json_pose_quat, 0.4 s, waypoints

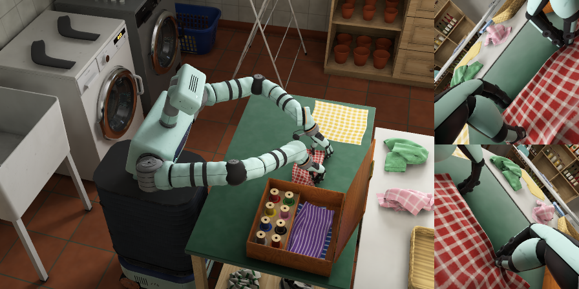R 689 93 15, -2 1 -100, 98 20 -2, 0, tips 13 33 105, 20 41 105, 3 39 106. L 683 244 12, -1 0 -100, -99 13 1, 44, tips 13 -11 105, 18 -67 105, 3 -67 105. Base. Camera 797 -1301 1550, -25 67 -69, 95 31 -5
{"right": {"position": [0.689, 0.093, 0.015], "rotation": [0.011, -0.632, -0.775, 0.004], "gripper": 0.000, "thumb": [0.013, 0.033, 0.105], "index": [0.020, 0.041, 0.105], "middle": [0.003, 0.039, 0.106]}, "left": {"position": [0.683, 0.244, 0.012], "rotation": [0.005, 0.659, -0.752, -0.004], "gripper": 0.044, "thumb": [0.013, -0.011, 0.105], "index": [0.018, -0.067, 0.105], "middle": [0.003, -0.067, 0.105]}, "base": [0.000, 0.000, 0.000]}

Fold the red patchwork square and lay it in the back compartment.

{"right": {"position": [0.690, 0.093, 0.014], "thumb": [0.015, 0.056, 0.096], "index": [0.016, 0.027, 0.099], "middle": [0.005, 0.032, 0.102]}, "left": {"position": [0.683, 0.244, 0.010], "rotation": [0.007, 0.659, -0.752, -0.006], "gripper": 0.034, "thumb": [0.013, -0.016, 0.105], "index": [0.018, -0.063, 0.106], "middle": [0.003, -0.063, 0.105]}}
